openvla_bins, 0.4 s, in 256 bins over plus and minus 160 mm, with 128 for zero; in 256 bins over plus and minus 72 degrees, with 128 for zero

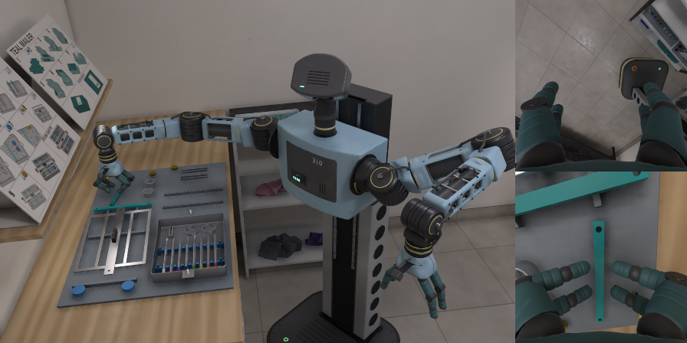R -506 74 1800, 7 86 51, -99 -1 14, 23, tips 19 -20 109, 19 19 109, -19 19 109, -19 -19 109. L 361 286 1169, 7 85 51, -68 -34 65, 112, tips 19 66 131, 19 -66 131, -19 -66 131, -19 66 131. Base. Camera 980, -6 -86 -51

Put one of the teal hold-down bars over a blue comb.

129 131 130 128 129 128 51 128 128 128 128 128 128 128 128 128 128 128 128 128 128 128 128 128 128 255 128 128 128 128 128 128 128 128 128 128 128 128 128 128 128
